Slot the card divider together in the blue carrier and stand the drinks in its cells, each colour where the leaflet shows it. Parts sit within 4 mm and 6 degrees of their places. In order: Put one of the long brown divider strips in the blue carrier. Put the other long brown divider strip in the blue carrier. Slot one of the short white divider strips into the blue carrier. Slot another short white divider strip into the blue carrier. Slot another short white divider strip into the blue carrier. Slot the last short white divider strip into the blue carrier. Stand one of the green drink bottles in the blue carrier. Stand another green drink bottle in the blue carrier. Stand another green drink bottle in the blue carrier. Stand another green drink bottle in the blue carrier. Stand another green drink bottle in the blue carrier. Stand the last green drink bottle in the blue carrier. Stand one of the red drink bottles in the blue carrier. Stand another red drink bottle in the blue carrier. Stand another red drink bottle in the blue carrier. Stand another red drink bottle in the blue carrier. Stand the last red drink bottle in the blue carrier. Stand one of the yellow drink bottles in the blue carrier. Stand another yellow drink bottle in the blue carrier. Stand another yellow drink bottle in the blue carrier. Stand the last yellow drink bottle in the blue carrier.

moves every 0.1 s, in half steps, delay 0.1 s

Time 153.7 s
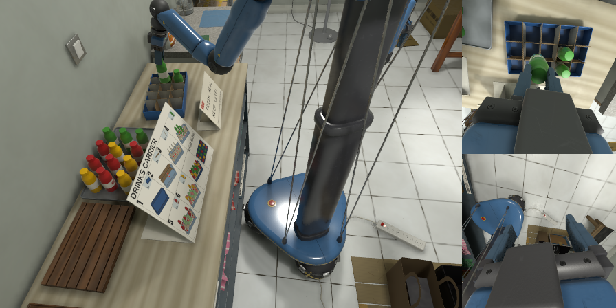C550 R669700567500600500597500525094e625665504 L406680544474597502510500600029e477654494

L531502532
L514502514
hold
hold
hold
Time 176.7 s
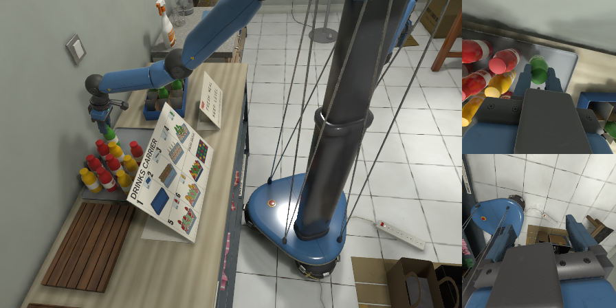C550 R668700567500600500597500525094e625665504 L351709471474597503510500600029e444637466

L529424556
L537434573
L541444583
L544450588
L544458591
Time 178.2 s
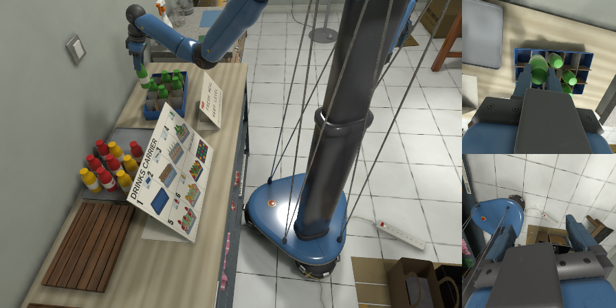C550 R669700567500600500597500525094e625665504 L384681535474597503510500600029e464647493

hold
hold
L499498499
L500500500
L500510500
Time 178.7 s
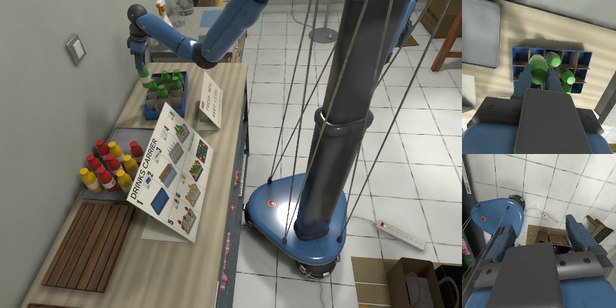C550 R669700567500600500597500525094e625665504 L384681536474597503510500600029e464647494

L500526500
L500552500
L501576499
L501590499
L500594500
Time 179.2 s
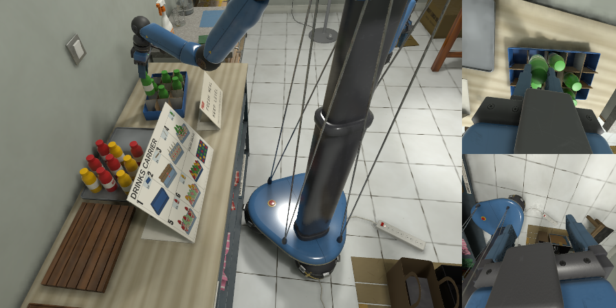C550 R669700567500600500597500525094e625665504 L384695536474597503510500600029e466649493

L500582500
L501566499
L501542499
L501520499500500500515
L500506500
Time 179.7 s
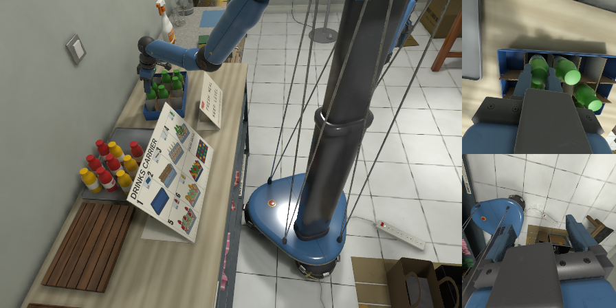C550 R669700567500600500597500525094e625665504 L384713536474597503510500600029e467649492

hold
hold
hold
hold
hold
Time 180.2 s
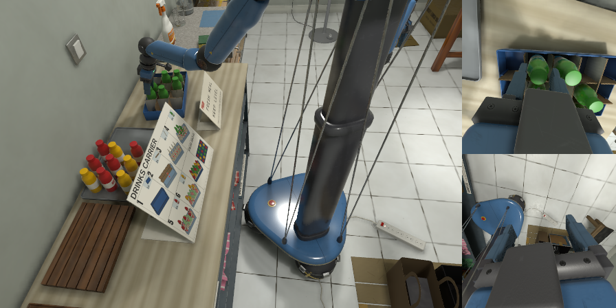C550 R669700567500600500597500525094e625665504 L384714536474597503510500600044e467649493

hold
L501476499
L501452496
L500438480500498500500
L499434459499494499500
L499448431499488499500
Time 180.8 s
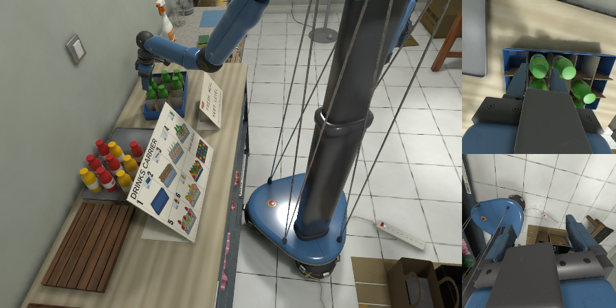C550 R669700567500600500597500525094e625665504 L384705535474597503509500600044e468650491

L501466407500482497500
L500482394500478497500
L499492392500476497500
L500500391500476497500
L501506393499476499500
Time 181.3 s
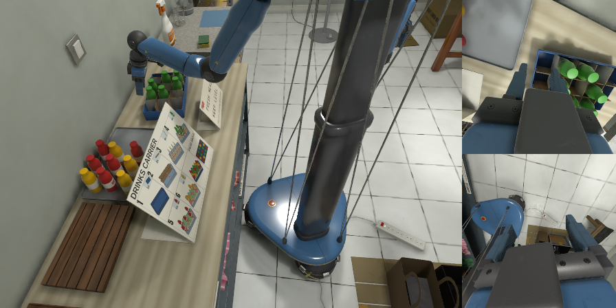C550 R669700567500600500597500525094e625665504 L384696510476597499492499600044e471655481

L501508393499474499500
L501510393500474497500
L500514394500476497500
L500516394500476497500
L500518394500476497500
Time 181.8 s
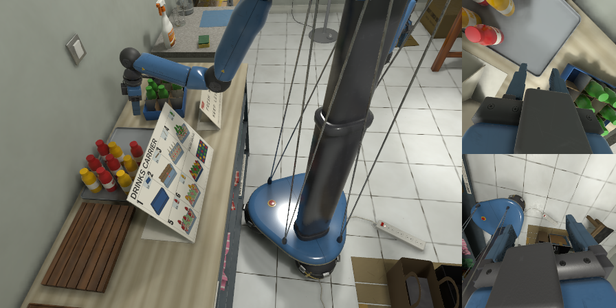C550 R669700567500600500597500525094e625665504 L384699481479598494469499595044e474658471

L500520397500478497500
L500520402499482499500
L500518411499488499500
L501514435
L501508460
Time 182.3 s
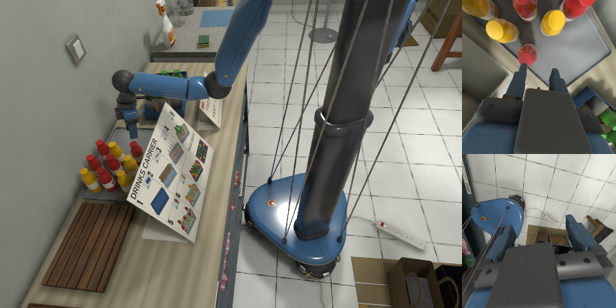C550 R669700567500600500597500525094e625665504 L384704453483598491452500588044e474658463

L500502483
L500500494
hold
hold
L500510500
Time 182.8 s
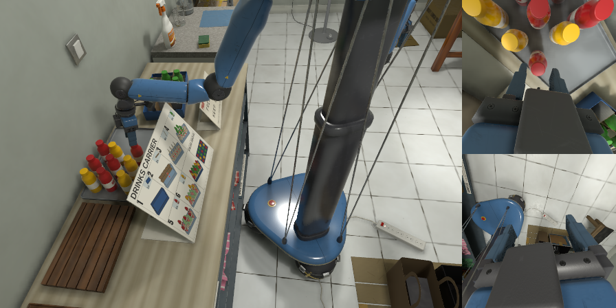C550 R669700567500600500597500525094e625665504 L385705448483598490452500588044e474658461

L499520499
L501530499
L500532500501500501494
L500526500
L500518500
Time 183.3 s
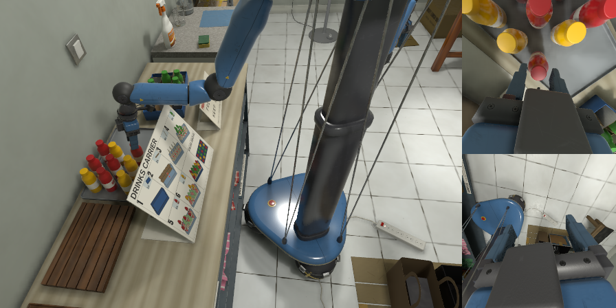C550 R669700567500600500597500525094e625665504 L385711447482598491452500588044e474658461

hold
L500502500500500500494
L500500500
L500500500500500500494
hold
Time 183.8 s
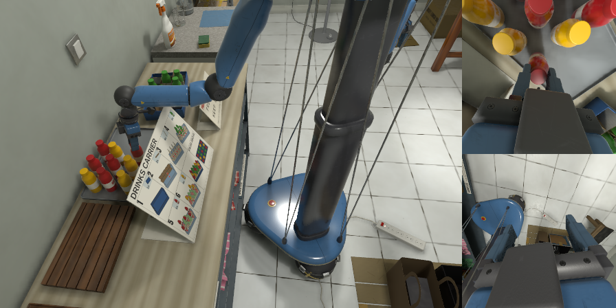C550 R669700567500600500597500525094e625665504 L384714447482598491452499588031e474658461

hold
L501484499
L500468503500500500494
L486456520
L468450539
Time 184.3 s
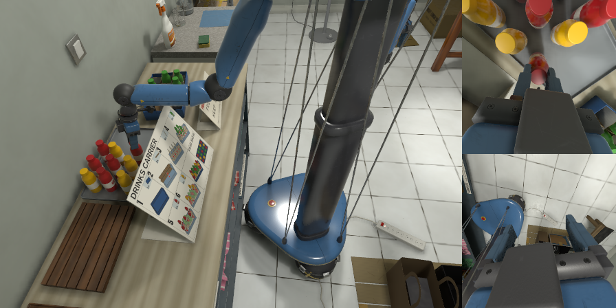C550 R669700567500600500597500525094e625665504 L384711448482598491452499588029e474658461

L453456560
L444470577
L441478586
L441478588
L446478591500504500500
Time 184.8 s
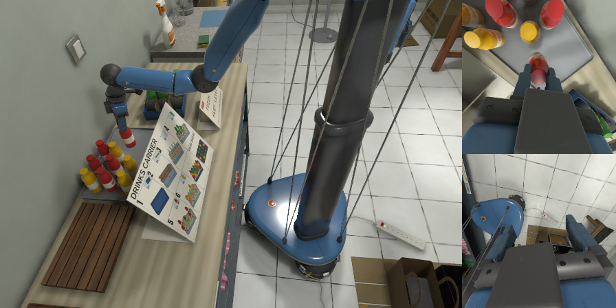C550 R669700567500600500597500525094e625665504 L372701465482598491452500588029e462651467

L452478594500508500500
L463476597501514501500
L473474599501520501500
L487472602500524500500
L503468603500526500500
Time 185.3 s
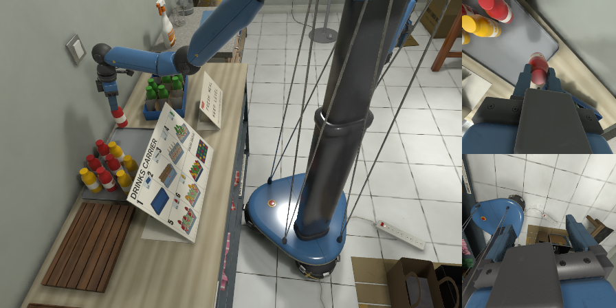C550 R669700567500600500597500525094e625665504 L360695491482598492461500592029e449640478

L521466599500526500500
L538464594500528500500
L551464587501526501500
L560464581501524501500
L567466577500520500500
